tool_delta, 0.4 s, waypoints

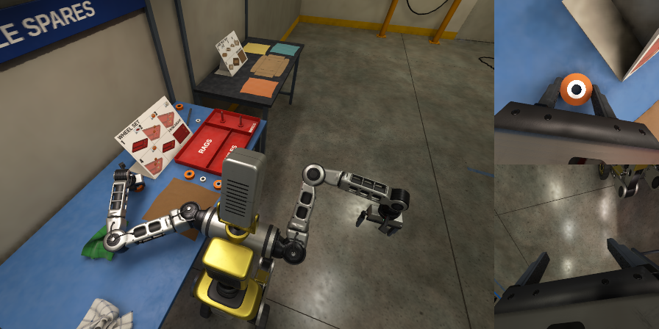R 518 863 436, 0 100 0, -94 0 34, 110. L -591 983 745, -13 90 42, 95 0 32, 54. Base. Camera 1005, 0 74 68, 100 0 0

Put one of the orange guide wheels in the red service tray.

L519515448500500501492
